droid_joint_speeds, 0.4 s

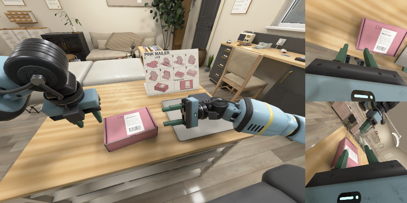R joints 87 67 -71 116 -16 38 20, 450 -133 157, 7 100 -6, 39 3 92, 50. L joints 128 35 -79 115 -89 101 -94, 472 131 184, 20 3 -98, 12 -99 0, 48. Torso joints 367. Base. Head -14 41. Camera 210 -20 457, 74 -18 -65, -24 -97 0

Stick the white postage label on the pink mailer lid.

[0.00, 0.00, 0.00, 0.00, 0.00, -0.01, 0.00, 0.54, 0.01, 0.02, 0.00, 0.03, -0.01, 0.01, 0.00, 0.54, 0.000, 0.000, 0.000, 0.000, 0.00, 0.00]
